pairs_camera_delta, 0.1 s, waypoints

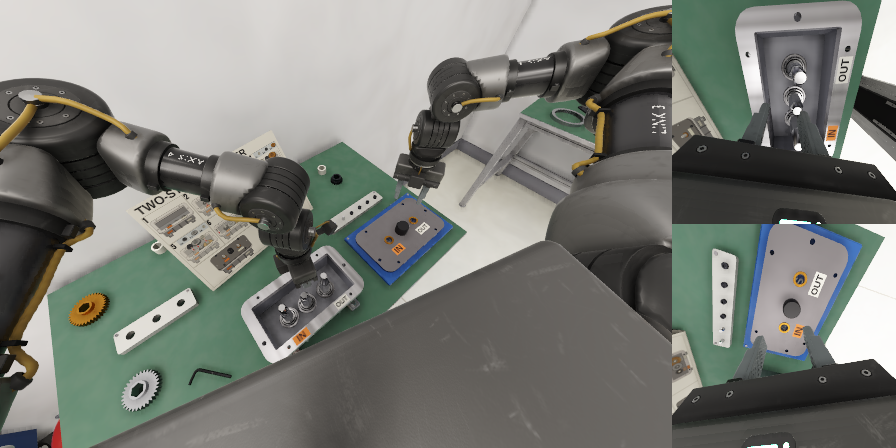R 205 -77 635, 0 57 82, 94 29 -20, 52. L -80 123 545, 1 56 83, 40 75 -52, 40. Base. Camera 665, 0 -57 -82

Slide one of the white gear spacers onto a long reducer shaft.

R: position x=-1 y=-1 z=+0 rotation rx=+0.2 ry=+0.1 rz=-0.2 | L: position x=-34 y=+3 z=-6 rotation rx=-0.5 ry=-3.5 rz=-4.9 grip=+3 | base forward=+0 left=+0 turn_left=+0.0
